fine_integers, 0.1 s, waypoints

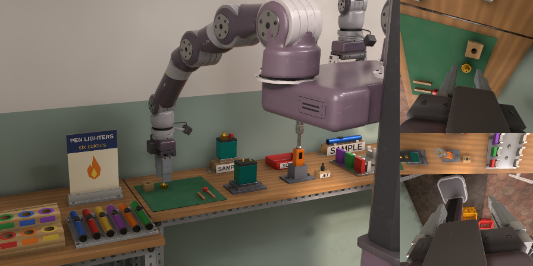R 294 -251 1126, 0 0 -100, 0 -100 0, 94. L 571 208 844, 0 0 -100, 99 -14 0, 40. Base. Camera -730 900 1408, 81 -51 -28, -54 -84 0
29360,-25133,112593,31415,6,-30,9400,57120,20751,84370,-23661,-20629,8,4004,0,0,0

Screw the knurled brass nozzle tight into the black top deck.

29384,-25123,112591,31414,5,-17,9400,57205,20685,82527,-23677,-20643,-32,4004,-45,-19,-1
